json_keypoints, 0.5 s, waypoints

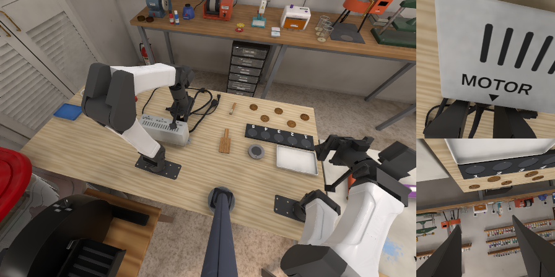R 279 -326 128, 87 19 -45, -22 98 -2, 75. L 275 266 59, 9 -1 -100, -3 100 -2, 32. Camera -96 20 629, 49 15 -86, 30 -95 0
{"right": {"points": [174.0, -349.0, 181.9, 289.1, -372.7, 128.5, 268.1, -280.0, 126.7]}, "left": {"points": [263.9, 267.1, 178.2, 274.3, 291.6, 58.3, 276.0, 239.5, 59.1]}}

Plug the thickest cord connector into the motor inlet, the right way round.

{"left": {"points": [263.4, 267.6, 178.1, 272.0, 288.8, 58.4, 276.4, 246.8, 58.8]}}
